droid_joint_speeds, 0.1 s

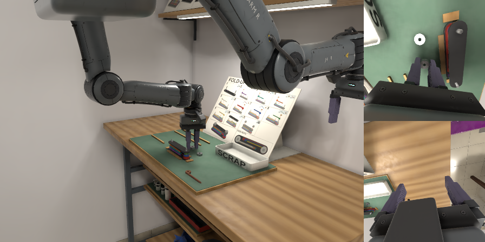R joints 39 -3 -5 61 2 -100 3, 636 -194 224, 0 0 -100, 0 -100 0, 94. L joints 2 -1 5 84 20 -85 44, 434 295 38, 0 0 -100, -93 37 0, 21. Torso joints 650. Base. Camera -161 -628 452, 49 83 -28, 86 -51 0

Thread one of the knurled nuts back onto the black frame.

[0.00, 0.00, 0.00, 0.01, 0.00, 0.00, 0.00, 0.00, -0.09, 0.06, -0.15, 0.30, 0.81, -0.23, 0.90, 0.82, 0.000, 0.000, 0.000, 0.00]
